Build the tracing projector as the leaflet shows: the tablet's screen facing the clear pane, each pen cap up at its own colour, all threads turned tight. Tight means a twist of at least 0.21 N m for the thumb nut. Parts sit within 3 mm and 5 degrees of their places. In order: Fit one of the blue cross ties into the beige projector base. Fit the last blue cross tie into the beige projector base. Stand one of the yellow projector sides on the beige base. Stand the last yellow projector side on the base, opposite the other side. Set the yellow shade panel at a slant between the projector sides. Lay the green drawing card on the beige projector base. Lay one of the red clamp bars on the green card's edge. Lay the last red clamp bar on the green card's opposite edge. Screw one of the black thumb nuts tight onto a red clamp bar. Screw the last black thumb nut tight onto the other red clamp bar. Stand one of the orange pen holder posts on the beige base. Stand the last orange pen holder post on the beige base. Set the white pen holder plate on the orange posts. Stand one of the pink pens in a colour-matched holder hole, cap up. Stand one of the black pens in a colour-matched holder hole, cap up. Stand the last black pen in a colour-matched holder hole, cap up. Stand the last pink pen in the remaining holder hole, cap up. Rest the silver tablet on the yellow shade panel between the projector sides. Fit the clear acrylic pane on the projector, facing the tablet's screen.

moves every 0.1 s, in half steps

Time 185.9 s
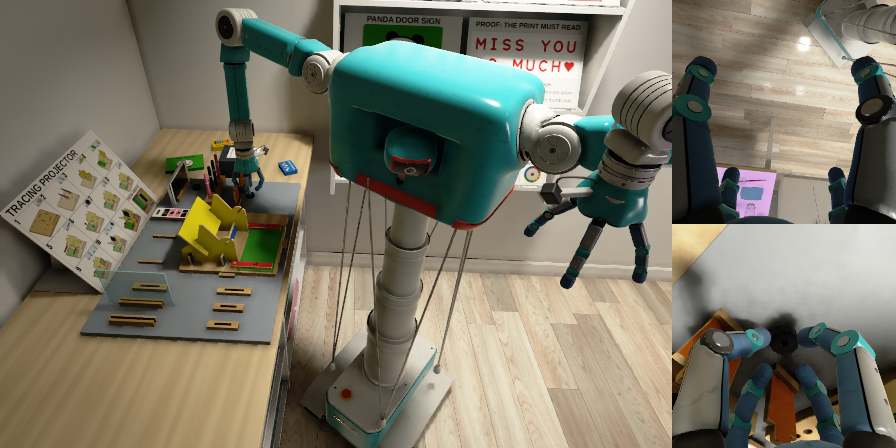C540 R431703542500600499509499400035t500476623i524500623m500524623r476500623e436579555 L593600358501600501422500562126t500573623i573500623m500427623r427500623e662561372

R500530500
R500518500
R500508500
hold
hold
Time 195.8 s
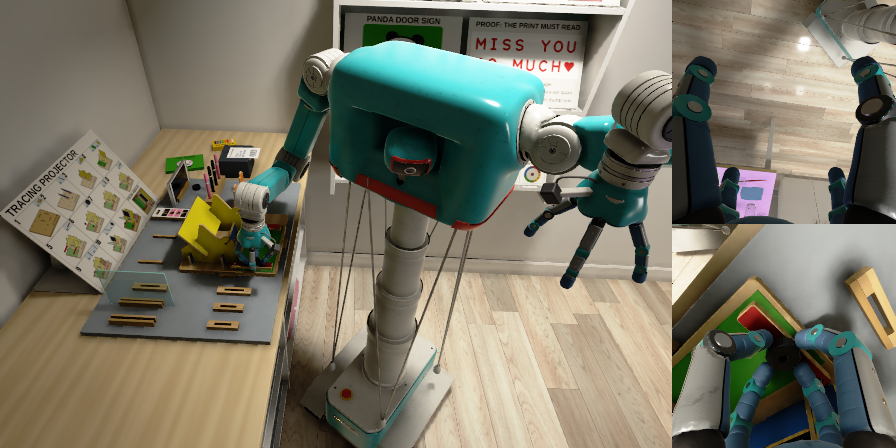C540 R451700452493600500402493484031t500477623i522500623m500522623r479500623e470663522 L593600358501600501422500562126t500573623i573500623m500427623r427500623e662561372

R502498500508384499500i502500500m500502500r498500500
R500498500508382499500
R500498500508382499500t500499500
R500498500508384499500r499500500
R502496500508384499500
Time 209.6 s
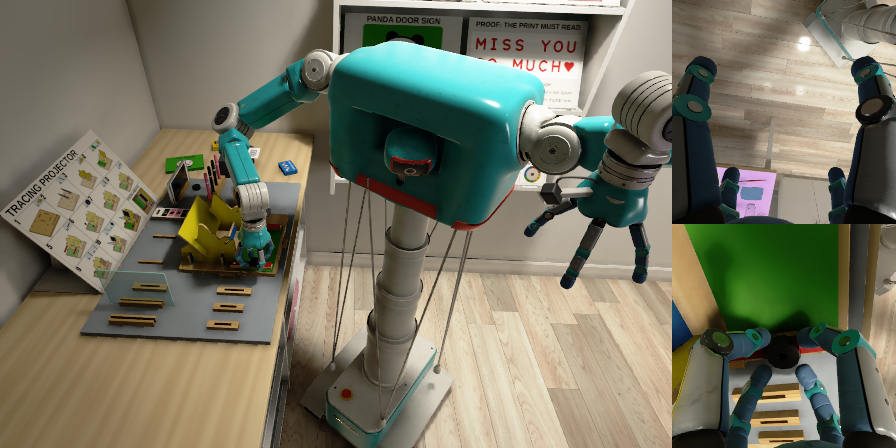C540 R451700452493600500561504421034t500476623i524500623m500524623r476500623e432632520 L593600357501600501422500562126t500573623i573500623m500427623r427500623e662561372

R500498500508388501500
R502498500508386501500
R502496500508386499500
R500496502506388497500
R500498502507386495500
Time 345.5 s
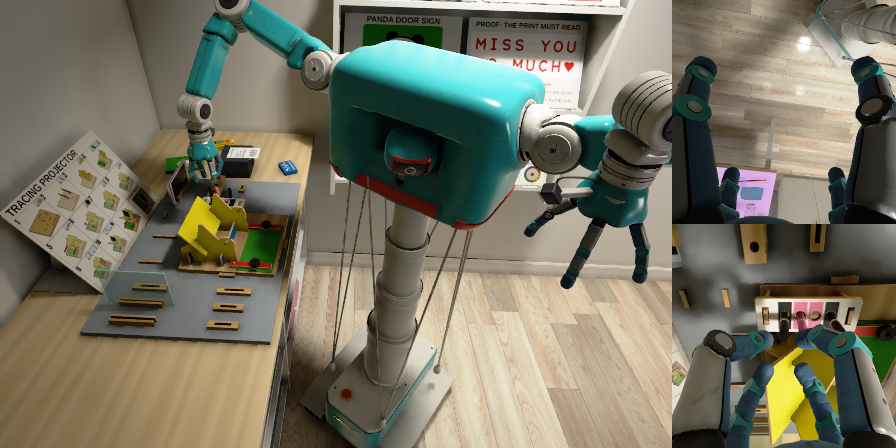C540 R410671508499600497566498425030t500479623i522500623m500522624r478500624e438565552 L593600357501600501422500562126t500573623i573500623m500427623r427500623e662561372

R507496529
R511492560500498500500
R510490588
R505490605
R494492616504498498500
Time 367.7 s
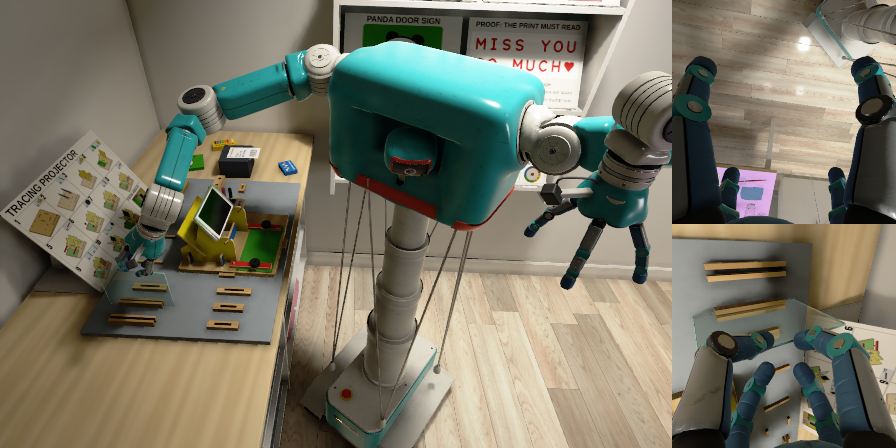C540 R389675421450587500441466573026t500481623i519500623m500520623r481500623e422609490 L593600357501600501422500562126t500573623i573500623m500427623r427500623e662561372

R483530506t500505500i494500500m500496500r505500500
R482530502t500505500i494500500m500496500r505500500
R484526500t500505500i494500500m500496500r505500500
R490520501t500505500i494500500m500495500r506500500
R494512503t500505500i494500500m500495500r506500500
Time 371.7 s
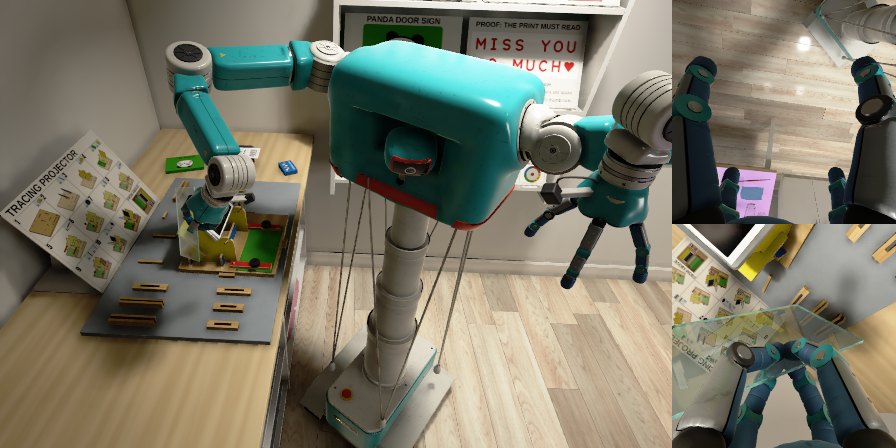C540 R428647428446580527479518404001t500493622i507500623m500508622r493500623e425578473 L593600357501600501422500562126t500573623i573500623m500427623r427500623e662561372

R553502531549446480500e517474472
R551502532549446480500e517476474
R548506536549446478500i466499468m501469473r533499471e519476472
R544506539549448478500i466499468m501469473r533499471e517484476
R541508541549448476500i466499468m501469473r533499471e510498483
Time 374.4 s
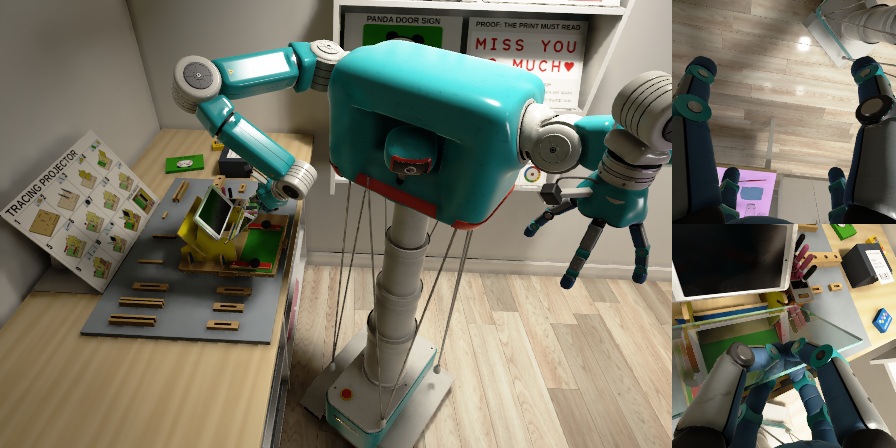C540 R455664473447566554580517558001t500493622i507500623m500508622r493500623e430583463 L593600357501600501422500562126t500573623i573500623m500427623r427500623e662561372

R492506501i465498467m501469473r533498472
R494506501i465498467m501469473r533498472
R494506501i465498467m501469473r533498472
R494506501i465498467m501469473r533498472
R494506501i465498467m501469473r533498472
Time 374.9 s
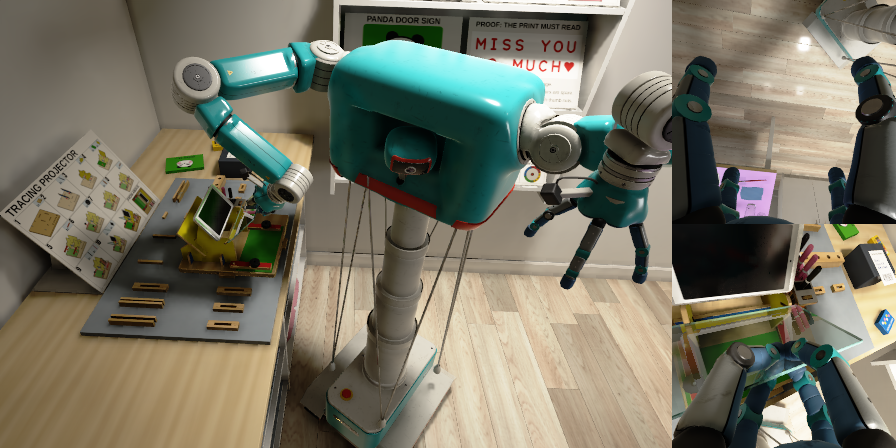C540 R453666473447565554580517557001t500493622i507500623m500508622r493500623e430584464 L593600357501600501422500562126t500573623i573500623m500427623r427500623e662561372

R494506501i465498467m501469473r533498472
R492506501t501522483i465498467m501469473r533498472
R492506503i465498467m501469473r533498472
R494506503i465498467m501469473r533498472
R494506501i465498467m501469473r533497472
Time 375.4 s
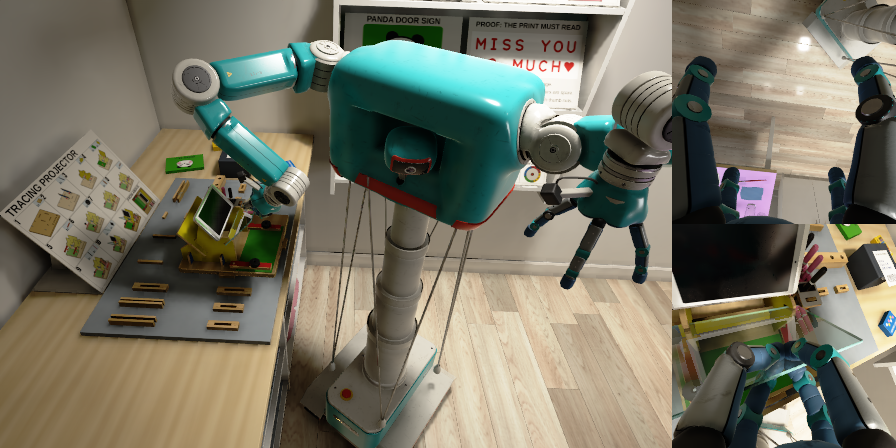C540 R450668473447566554580517557001t500493622i507500623m500508622r493500623e429585465 L593600357501600501422500562126t500573623i573500623m500427623r427500623e662561372

R494506501i465498467m501469473r533497472
R494506501i465498467m501469473r533497472
R496504502i465498467m501469473r533497472
Ri465498467m501469473r533497472
Rt501522483i465498466m501469473r533497472
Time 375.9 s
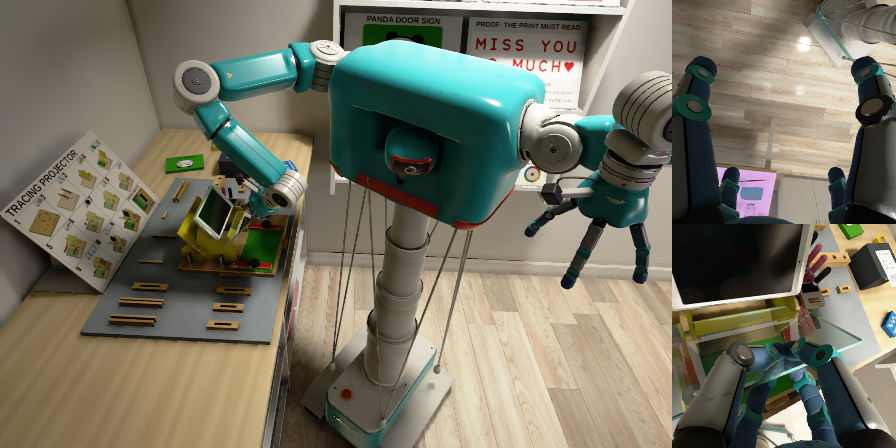C540 R449670473447565554580517557001t500493622i507500623m500508622r493500623e429586465 L593600357501600501422500562126t500573623i573500623m500427623r427500623e662561372

Rt501522483i465498466m501469473r533497472
R500498500t501522483i465498466m501469473r532497472
Rt501522483i465498466m501469473r532497472
Rt501522483i465498466m501470473r532497472
Rt501522483i465498466m501470473r532497472
R500498502t501522483i465498466m501470473r532497472
Rt500513492i478498484m501481487r520498487
Rt500501499i498500499m500498499r502500499
Rt500499500i501500500m500501500r499500500
Rt500498500i503500500m500502500r498500500
Rt500497499i503500499m500503499r497500499
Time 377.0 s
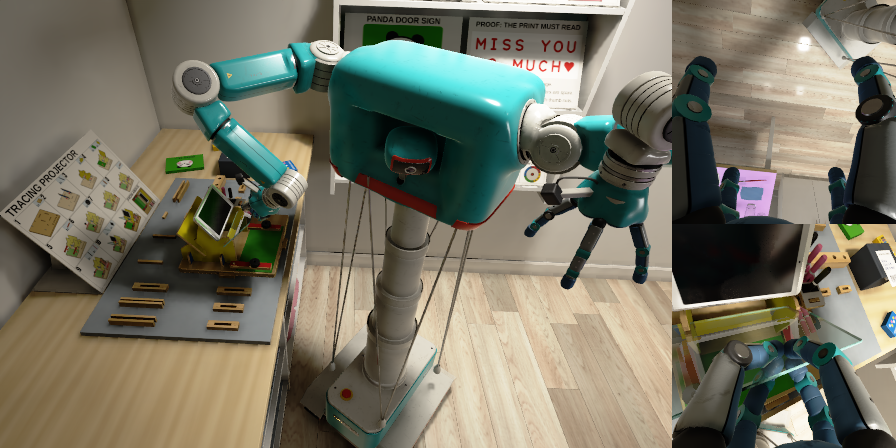C540 R449670473447566554580517557006t500491623i509500623m500511622r490500623e429586465 L593600357501600501422500562126t500573623i573500623m500427623r427500623e662561372

Rt500493500i508500500m500506500r493500500
Rt500492501i509500500m500508501r492500500
Rt500494501i507500500m500507501
Ri503500500r497500500
Rm500500501
Rm500498500r501500500
Rt500501500m500498500
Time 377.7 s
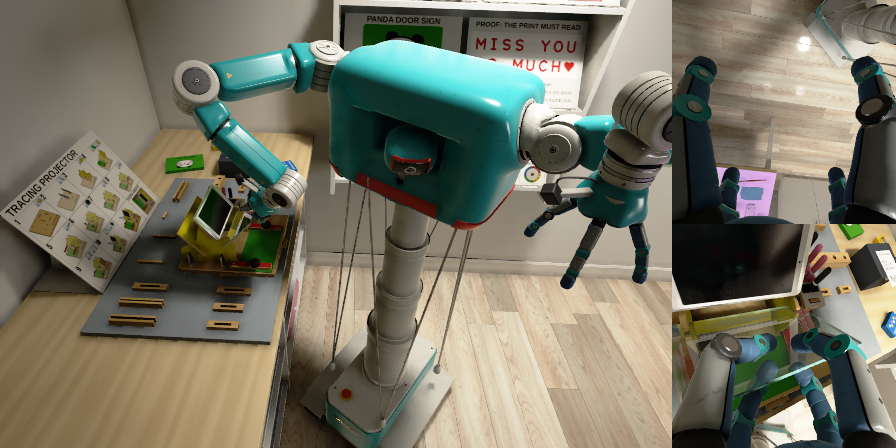C540 R449670473447566554580517557021t500483623i517500623m500518623r483500623e429586465 L593600357501600501422500562126t500573623i573500623m500427623r427500623e662561372

hold
hold
R516480486t500492500i508500500m500508500r492500500
R530458467t500483500i516500500m500516500r483500500
R544438453497500496500t500478500i522500500m500522500r478500500
R553428448493500491500
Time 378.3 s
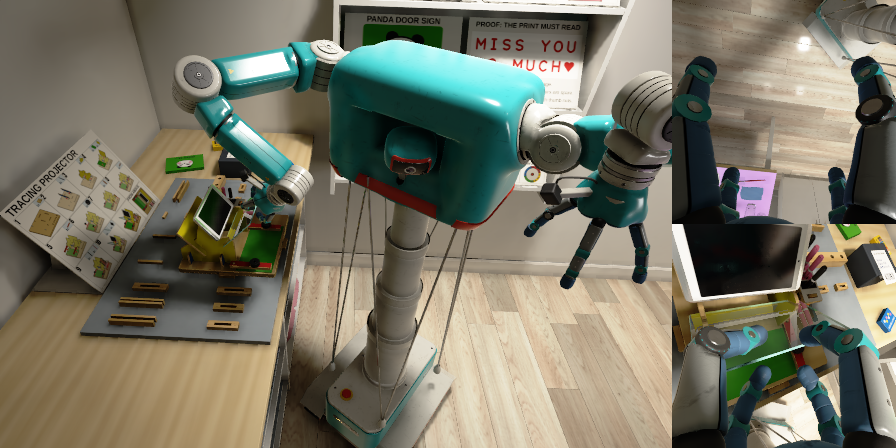C540 R455662467448567553580517557047t500469623i529500623m500529623r471500623e431581462 L593600357501600501422500562126t500573623i573500623m500427623r427500623e662561372

R548428455488500486500
R536436466482502484500
R516452484484502486500
R500470502487500488500
R484488518491500489500
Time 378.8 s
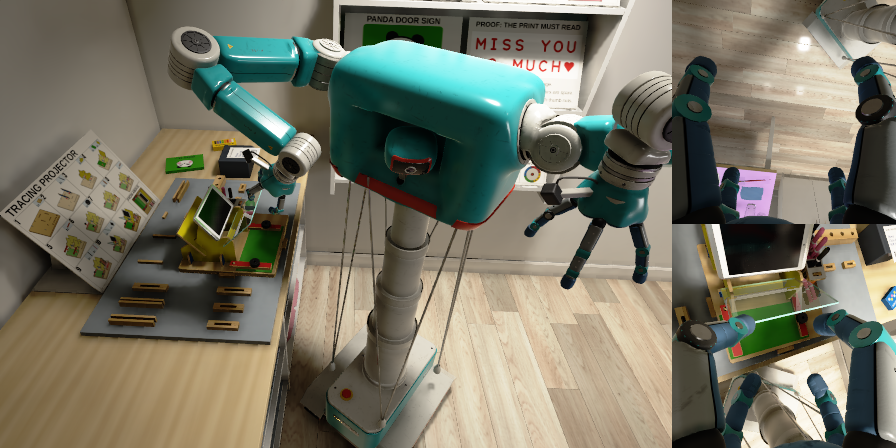C540 R462648459457579544582514555066t500460623i540500623m500540623r461500623e430570466 L593600357501600501422500562126t500573623i573500623m500427623r427500623e662561372

R477500525491500491500
R483502520
R493500509498500498500
R500498502
hold
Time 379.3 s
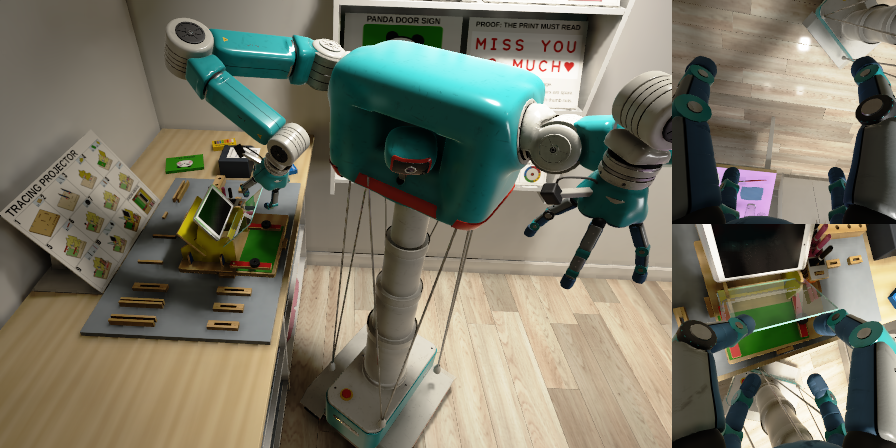C540 R459649463461583540583513554066t500460623i540500623m500540623r461500623e426568474 L593600357501600501422500562126t500573623i573500623m500427623r427500623e662561372

hold
hold
R500498500
R500500500
hold
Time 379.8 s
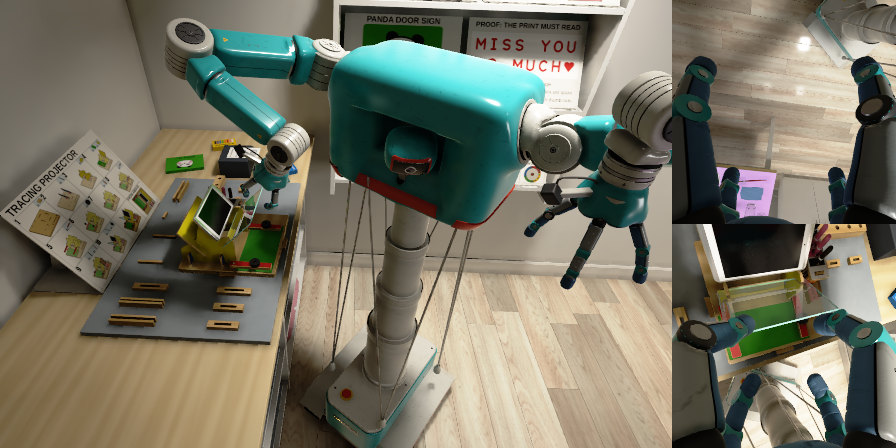C540 R459649463461583540583513554066t500460623i540500623m500540623r461500623e426569474 L593600357501600501422500562126t500573623i573500623m500427623r427500623e662561372

R500498502
hold
hold
hold
hold
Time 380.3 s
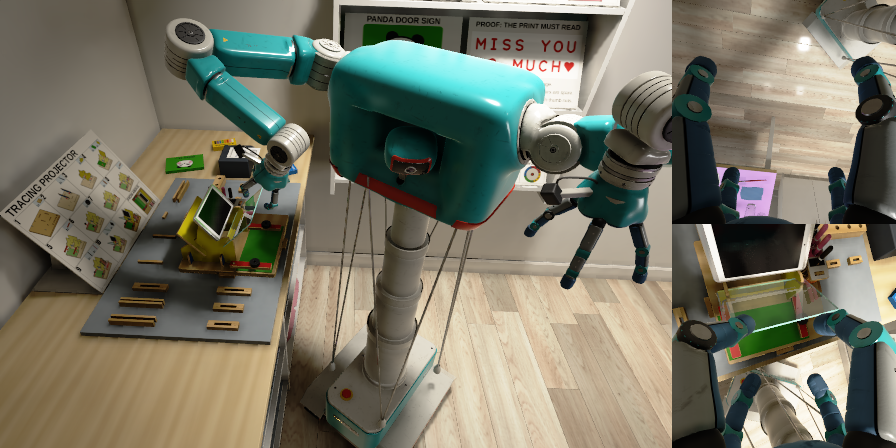C540 R459649463461583540583513554066t500460623i540500623m500540623r461500623e426569474 L593600357501600501422500562126t500573623i573500623m500427623r427500623e662561372

hold
hold
hold
hold
hold
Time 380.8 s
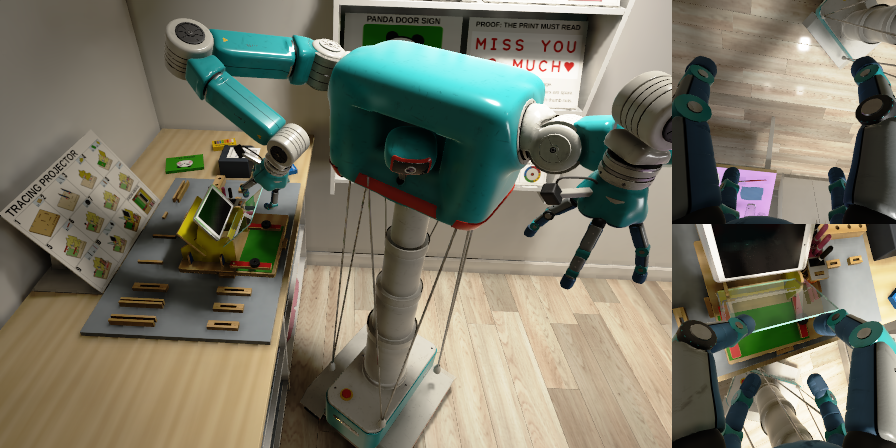C540 R459649463461583540583513554066t500460623i540500623m500540623r461500623e426569474 L593600357501600501422500562126t500573623i573500623m500427623r427500623e662561372

done
